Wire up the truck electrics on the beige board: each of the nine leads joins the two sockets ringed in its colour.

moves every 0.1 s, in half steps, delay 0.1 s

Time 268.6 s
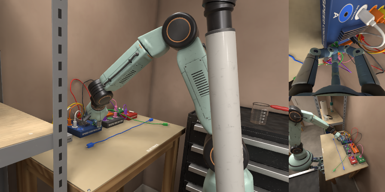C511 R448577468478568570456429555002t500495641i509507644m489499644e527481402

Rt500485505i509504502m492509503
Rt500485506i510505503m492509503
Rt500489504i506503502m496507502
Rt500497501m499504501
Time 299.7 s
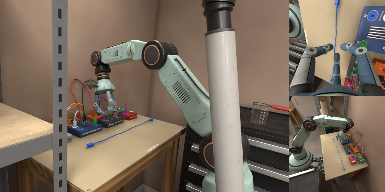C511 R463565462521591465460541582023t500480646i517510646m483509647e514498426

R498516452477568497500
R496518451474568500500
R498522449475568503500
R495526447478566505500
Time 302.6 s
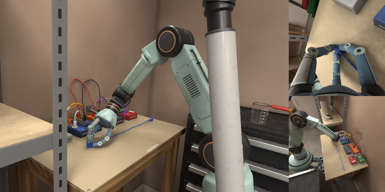C511 R454587428461570440538571560014t500485645i513507646m486506646e525486418

Rt500509496i484492491m517493490
Ri483494490
Rt500505497
hold
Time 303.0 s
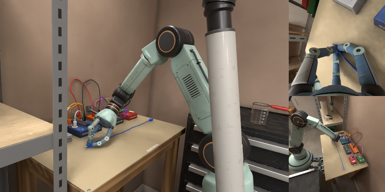C511 R454587428461570440538571560007t500492642i512504645m488504645e525486418

Rm517494490
Rt500505498
hold
Rm517495490
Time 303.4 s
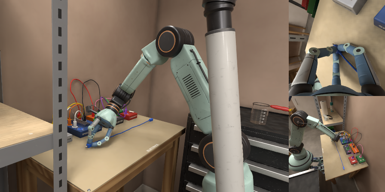C511 R454587428461570440538571560007t500492642i512504644m488504645e525486418

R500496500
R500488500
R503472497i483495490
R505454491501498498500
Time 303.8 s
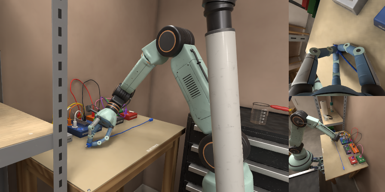C511 R454586428461570440538571560007t500492643i512504644m488504645e526486417

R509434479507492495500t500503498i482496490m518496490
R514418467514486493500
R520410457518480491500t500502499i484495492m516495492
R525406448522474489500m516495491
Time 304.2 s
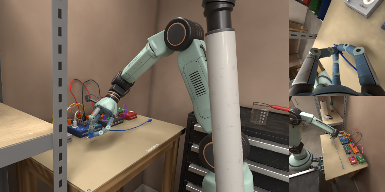C511 R457572424467575443536566565004t500495641i512503644m488503644e532480409

R526404443524472489500
R527406442526470490500
R528410440526470490500
R528410440528470492500
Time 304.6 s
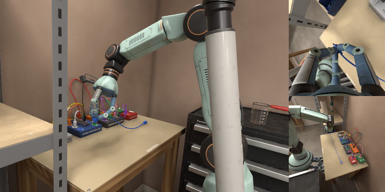C511 R463552412484587453526550583004t500495641i512502644m488501644e544474397

R529412439528470494500
R529412436527470496500
R529418439523474498500
R528426443520478498500
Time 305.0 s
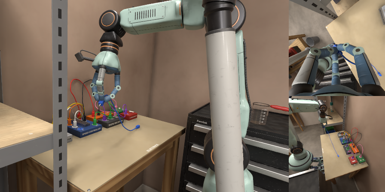C511 R470533399497596471508530595004t500495641i512502644m488501644e555471392

R524440452514484499500
R514454467508490499500
R491474495504494498500
R467492525503494500500
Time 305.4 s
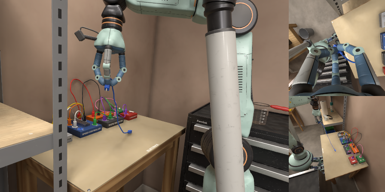C511 R475518389500599483495517598004t500495641i512502644m488501644e559471394

R446496544504488501500
R436492553510480500500
R425484560516474503500
R418474562519468505500
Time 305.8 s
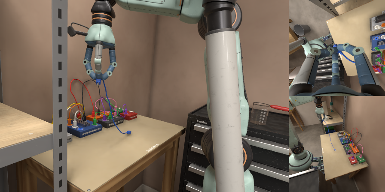C511 R465517397501599487486513598004t500495641i512502644m488501644e548472394

R421462559521464506500
R424456554522462508500
R423474553522460511500m516497492
R421500552524460512500
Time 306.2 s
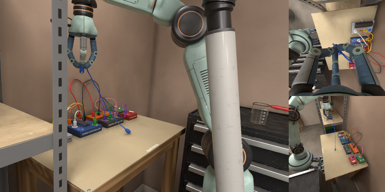C511 R448509410499600501461498592004t500495641i512502644m488501644e528479396

R425526550523460513500
R431546547520458516500
R436560543520458519500
R443568541519458521500
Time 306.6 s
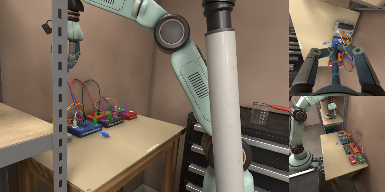C511 R431514422487598515436480574004t500495641i512502644m488501644e519484398

R447576537516456521500
R454580534514458521500
R455584536512458523500
R457584537512460523500
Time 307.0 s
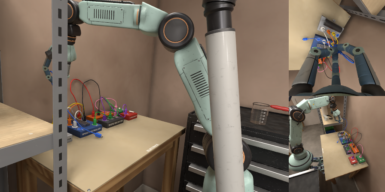C511 R418530431468593519421463548004t500495641i512502644m488501644e523482399

R456586544509460523500
R458584551507462523500
R463586558505466522500
R472586557504470521500
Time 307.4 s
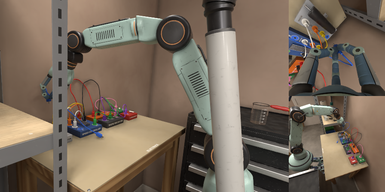C511 R408548440448585512418447520004t500495641i512502644m488501644e522483403

R482586547502478517500
R491580534501486511500
R498562519501492506500
R500544510t500504498i483495491m518496491
